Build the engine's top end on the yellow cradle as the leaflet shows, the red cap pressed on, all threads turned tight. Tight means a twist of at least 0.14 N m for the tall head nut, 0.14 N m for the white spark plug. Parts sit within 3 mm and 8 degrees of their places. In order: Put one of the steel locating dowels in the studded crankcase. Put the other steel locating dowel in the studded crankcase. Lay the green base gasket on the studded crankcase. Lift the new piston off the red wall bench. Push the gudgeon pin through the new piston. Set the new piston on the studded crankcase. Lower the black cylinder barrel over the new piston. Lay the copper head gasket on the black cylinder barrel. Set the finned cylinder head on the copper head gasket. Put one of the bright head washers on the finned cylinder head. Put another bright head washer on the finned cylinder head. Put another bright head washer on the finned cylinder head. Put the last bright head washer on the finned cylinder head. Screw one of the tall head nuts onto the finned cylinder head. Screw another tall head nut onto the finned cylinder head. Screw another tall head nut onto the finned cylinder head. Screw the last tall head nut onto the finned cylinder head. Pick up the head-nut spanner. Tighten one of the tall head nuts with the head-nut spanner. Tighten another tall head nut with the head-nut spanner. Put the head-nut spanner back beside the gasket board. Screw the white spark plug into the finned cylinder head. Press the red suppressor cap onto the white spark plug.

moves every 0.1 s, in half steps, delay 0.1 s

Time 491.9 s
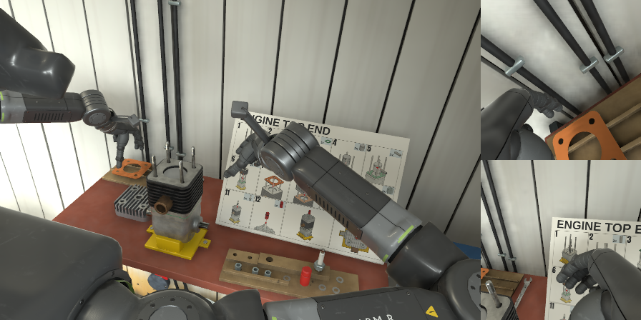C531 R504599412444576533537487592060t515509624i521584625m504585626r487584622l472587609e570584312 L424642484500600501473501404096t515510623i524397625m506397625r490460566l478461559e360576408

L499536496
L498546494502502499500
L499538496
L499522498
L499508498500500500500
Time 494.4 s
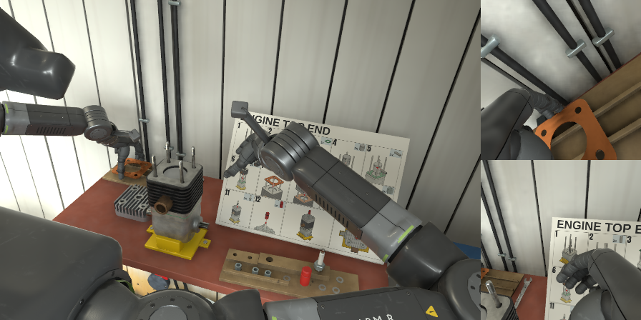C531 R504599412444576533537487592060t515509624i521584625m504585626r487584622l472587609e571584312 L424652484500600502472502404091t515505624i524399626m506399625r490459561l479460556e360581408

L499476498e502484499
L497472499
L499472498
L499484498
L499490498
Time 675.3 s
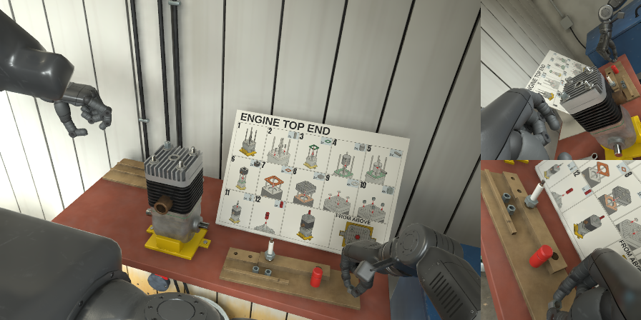C531 R566647373500600500461500592001t515535624i516558625m507544565r490541557l478541552e569584277 L428593424538593500407538498017t517476606i517431608m506457574r490459566l478461560e324576386

Rt501509497m500501498r500501499l500501499
hold
R499498498
Rm500500499r499501499
hold
R499498498
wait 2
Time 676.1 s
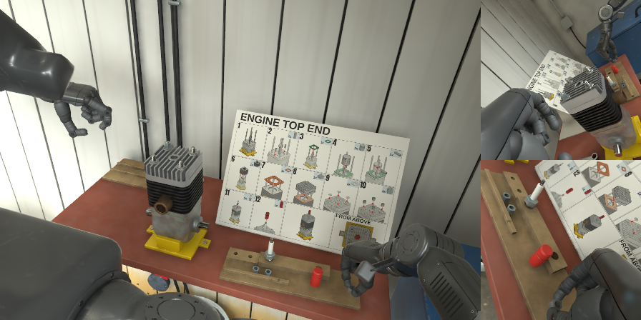C531 R567647373500600500461500592002t515535624i516558625m507545563r490543556l478542551e569584276 L428593424538593500407538498017t517476606i517431608m506457574r490459566l478461560e324576386

R490492501500498500500
R480484505500494500500
R462472513502490499500
R445462519503488501500
R430452524501484502500
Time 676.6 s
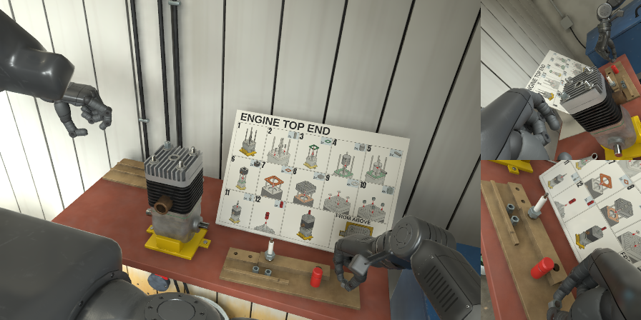C531 R560642375500600501455499589002t515535624i516558625m507545563r490543556l478542551e570585278 L428593424538593500407538498017t517476606i517431608m506457574r490459566l478461560e324576386

R419442528500480500500
R415440530500478500500
R415440530500478500500e509496552
R413440530501478502500e507494557
R413438530501478502500
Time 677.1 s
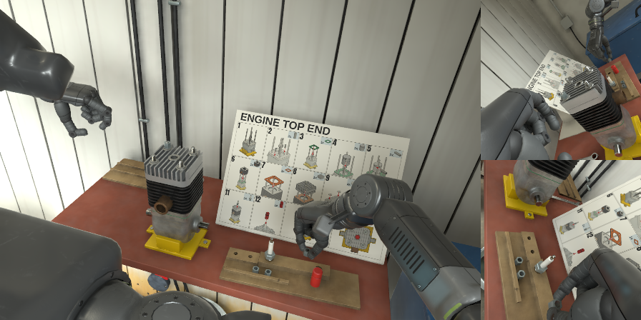C531 R538627383500600501439499579002t515535624i516558625m507545563r490543556l478542551e572585290 L428593424538593500407538498017t517476606i517431608m506457574r490459566l478461560e324576386

R412442528499478503500
R416440527500480500500
R414440528500480500500
R413438530503478501500
R415440530501478502500
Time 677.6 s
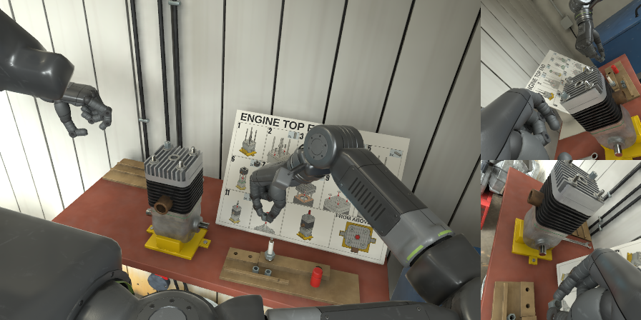C531 R516612391499600501425499566002t515535624i516558625m507545563r490543556l478542551e571583311 L428593424538593500407538498017t517476606i517431608m506457574r490459566l478461560e324576386

R414440528501478502500e479474586
R414440528501478502500
R414442528501478502500
R415442530501480502500
R417442529502480499500
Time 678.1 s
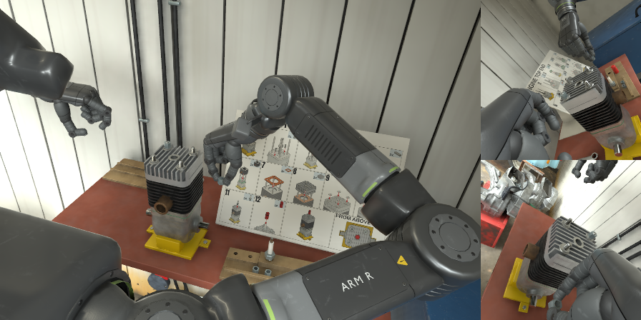C531 R493597399498600500413498550002t515535624i516558625m507545563r490543556l478542551e563577334 L427593424538593500407538498017t517476606i517431608m506457574r490459566l478461560e324576385

R418444526502480499500e452464574
R424450524501480502500
R446476516501486502500
R469502509501492502500
R488514502
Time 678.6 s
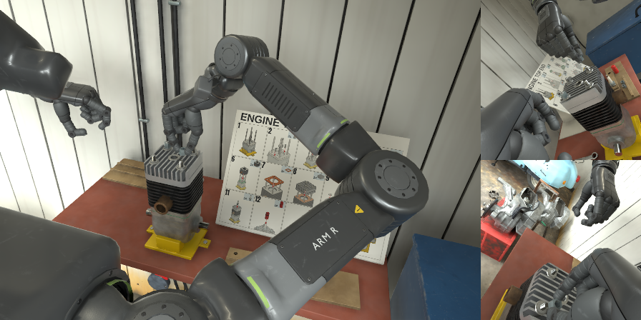C531 R476589405497600500407497537002t515535624i516558625m507545563r490543556l478542551e552571349 L427593424538593500407538498017t517476606i517431608m506457574r490459566l478461560e324576385

R499516498
R501510497502500499500
hold
hold
R501498497
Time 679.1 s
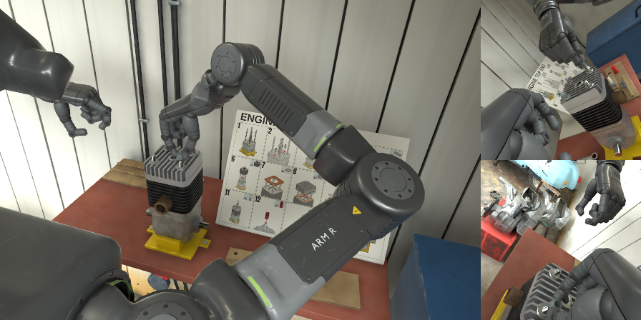C531 R476591405497600501407497536002t515535624i516558625m507545563r490543556l478542551e552572349 L427593424538593500407538498017t517476606i517431608m506457574r490459566l478461560e324576385

hold
hold
R503498497
R505498496
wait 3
R501502496
R501506496
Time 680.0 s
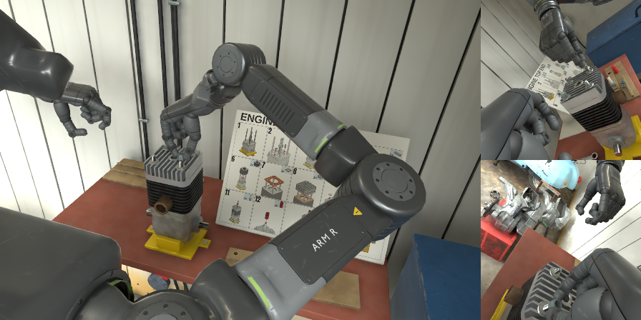C531 R476591405497600501407497536002t515535624i516558625m507545563r490543556l478542551e553572348 L427593424538593500407538498017t517476606i517431608m506457574r490459566l478461560e324576385

R501510496502500499500
R501508497
R501504497
hold
hold
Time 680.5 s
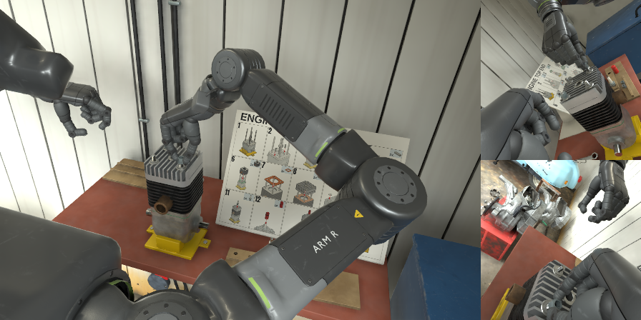C531 R476594405498600501407497536002t515535624i516558625m507545563r490543556l478542551e553574348 L427593424538593500407538498017t517476606i517431608m506457574r490459566l478461560e324576385

R501498497
hold
R501500497
R501504497
R501506497
R501504497500502500500
R501500497500516500500
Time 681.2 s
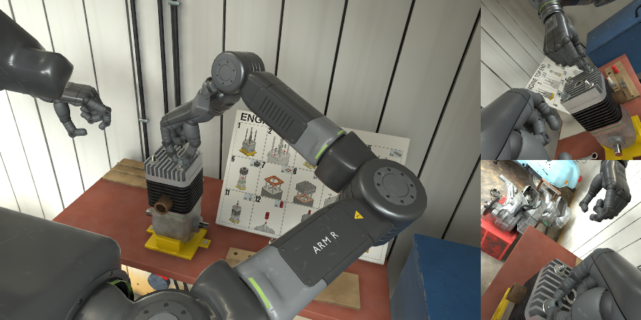C531 R476595405498600501407497537001t515535624i516559625m507545563r490543556l478542551e553574348 L427593424538593500407538498017t517476606i517431608m506457574r490459566l478461560e324576385

R501500497500532500500
R501500497500540500500e514480478
R501500497500540500500
R501500497500540500500t502508498
R501500497500540500500
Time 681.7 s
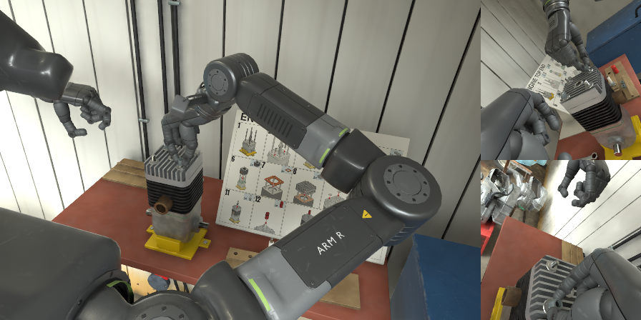C531 R476595405498600502422498562001t515536624i516559625m507545563r490543556l478542551e555571344 L427593424538593500407538498017t517476606i517431608m506457574r490459566l478461560e324576385

R501500497500540500500
R501500497502540499500
R501500497502540499500
R501500497500538500500t502506498i501494498
R501500497500524500500t500502500i500498500
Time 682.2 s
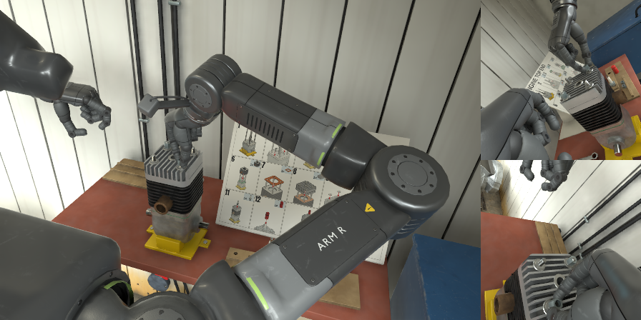C531 R476595405499600503449497586001t515535624i516559625m507545563r490543556l478542551e555566343 L427593424538593500407538498017t517476606i517431608m506457574r490459566l478461560e324576386

Rt500499500i500501500
Rt500499500i500501500
Rt500498500i500502500
Ri500501500
hold
Rt500499500m500500502r500499502l500499501
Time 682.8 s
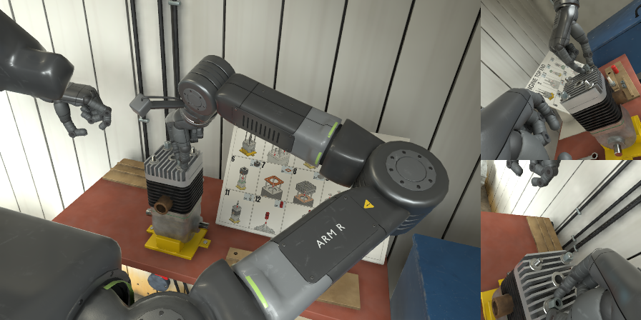C531 R476595405499600503455497589005t515533624i516561626m507545563r490543556l478542551e555564343 L427593424538593500407538498017t517476606i517431608m506457574r490459566l478461560e324576386

Rt500499500i500501500m500497504r501497503l500499504
R501500497497500499500t500499500m500499507r500498506l500499503
R501502497494500500500t500499500m500500504r500499504l501499505
R495502485496500499500m500500503r500500503l501499504
R491500475m500500502r500500502l501499504
R513498489r500500502l500500502
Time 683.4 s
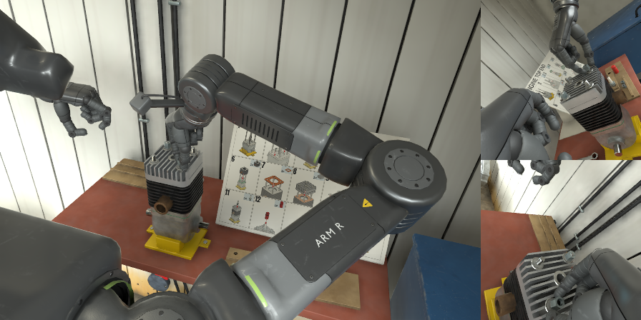C531 R476596404500600500455500589006t515532624i516563626m507543569r490540562l478540557e555564343 L427593424538593500407538498017t517476606i517431608m506457574r490459566l478461560e324576385

R536498511m500500502r500500502e513504483
R528498531i499496499m500500502r500500502l500500501
R503498533m500500502
R470500512m499500502r500500501
R457498485i500500499
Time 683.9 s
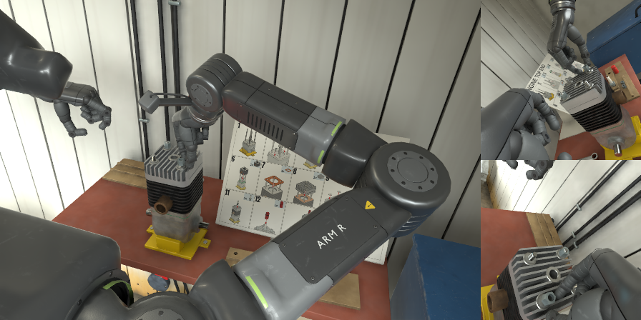C531 R479596407500600500455500589006t515532624i515562625m507543572r490540565l478539559e555564343 L428593424538593500407538498017t517476606i517431608m506457574r490459566l478461560e324576385

R473496465i500501500m500501502
R501496461t506505499m500501501
R533498484t502503500
R546498510r500500501
R529500530t499500500
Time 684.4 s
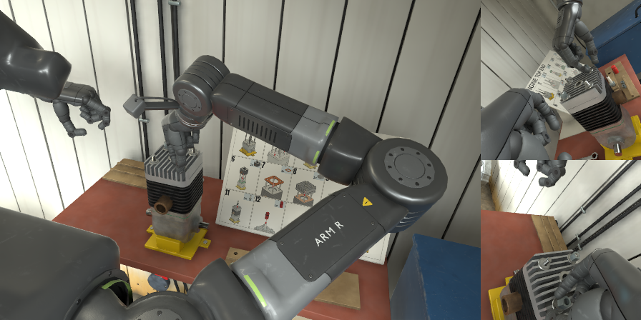C531 R476595402500600500455499589007t516532624i516564626m506544574r490540565l478539560e555564343 L427592423538593501407538498017t517476606i517431608m506457574r490459566l478461560e324576385

R504500535i500495499
R470498512e477484525
R457496485
R472496463
R501496460t507504500
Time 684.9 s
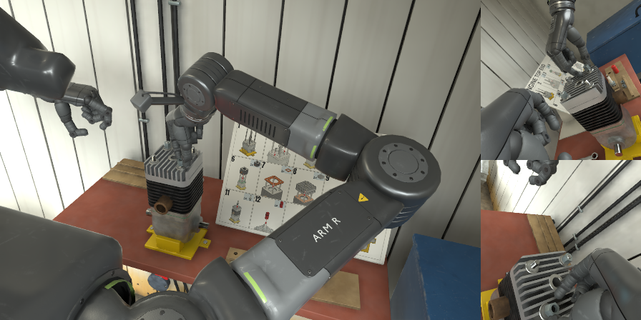C531 R475596407500600500455500589010t509528624i516562625m506544574r490540566l478539560e553563345 L428593424538593500407538498017t517476606i517431608m506457574r490459566l478461560e324576386

R532498483
R546500511t501501500
R530500532
R504500535t499500500i499495499
R470500512
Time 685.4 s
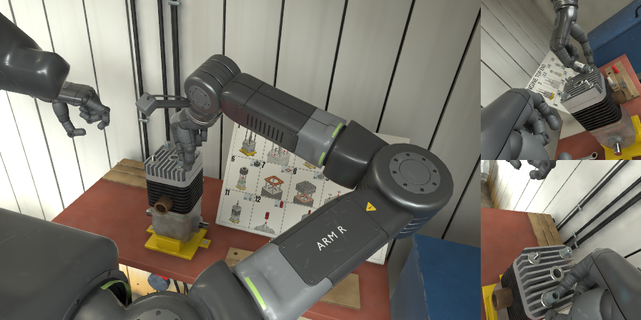C531 R479596405500600500455500589007t516532624i516564626m506544574r490540566l478539560e556565342 L427593424538593500407538498017t517476606i517431608m506457574r490459566l478461560e324576385

R457498485
R475496464
R496496457t506504499
R509498471
Rt501501500
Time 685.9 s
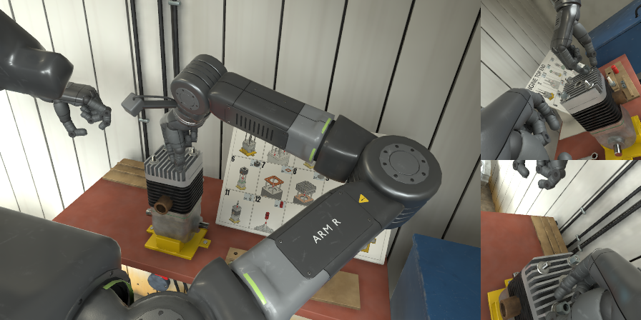C531 R474596402500600500455500589007t515531624i515562625m506544574r490540566l478539560e554563344 L427593424538593500407538498017t517476606i517431608m506457574r490459566l478461560e324576385

hold
Rt499500500
hold
hold
R524498509
